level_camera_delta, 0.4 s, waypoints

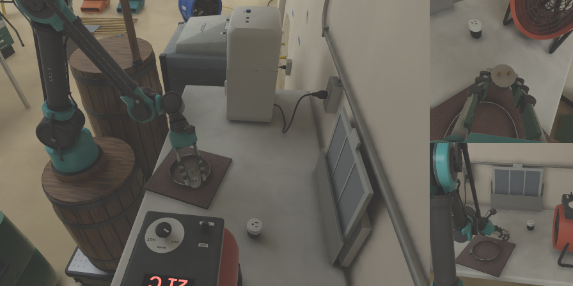R -84 729 634, 28 64 -72, -93 0 -36, 39. Camera 828, -2 67 74, 100 3 0

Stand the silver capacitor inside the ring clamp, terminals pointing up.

R470510600501496500461
